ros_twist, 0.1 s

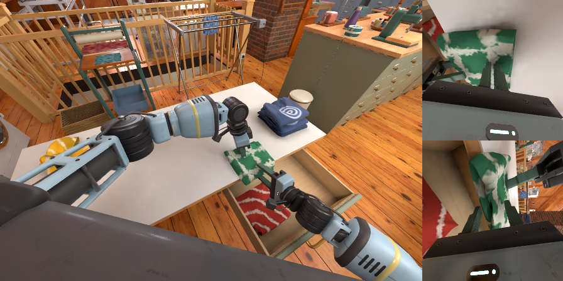R 497 -116 794, 72 60 -34, 27 21 94, 50. L 558 -38 819, -6 -29 -95, 94 31 -16, 8. Base. Head 12 50. Camera 185 16 1317, 63 13 -77, 21 -98 0

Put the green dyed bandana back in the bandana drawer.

right_twist: {linear: {x: 0.008, y: 0.005, z: 0.029}, angular: {x: 0.00, y: 0.00, z: 0.00}}
right_gripper: {position: 0.050}
left_twist: {linear: {x: 0.000, y: 0.000, z: 0.000}, angular: {x: 0.00, y: 0.00, z: 0.00}}
left_gripper: {position: 0.009}
cmd_vel: {linear: {x: 0.000, y: 0.000}, angular: {z: 0.00}}
head: {pan: 0.00, tilt: 0.00}
